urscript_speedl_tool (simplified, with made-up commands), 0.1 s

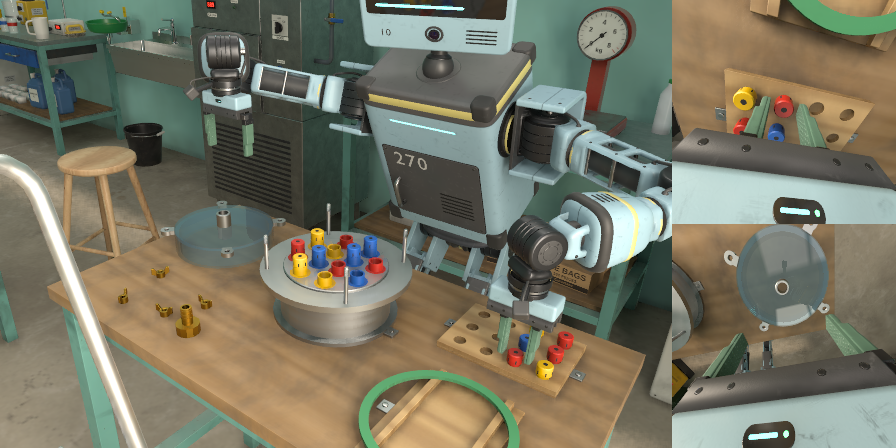R -238 426 1294, 0 100 0, -79 0 62, 110. L 318 630 816, -1 100 0, -79 -1 61, 37. Base. Camera 1522, 1 43 90, 100 -1 0

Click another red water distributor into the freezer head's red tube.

right: speedl(in_tool([0.000, 0.000, 0.000, 0.00, 0.00, 0.00]), a=5)
right: rq_move(0)
left: speedl(in_tool([0.001, -0.001, 0.007, 0.00, 0.00, 0.00]), a=5)
left: rq_move(168)
set_base([0.000, 0.000, 0.00])
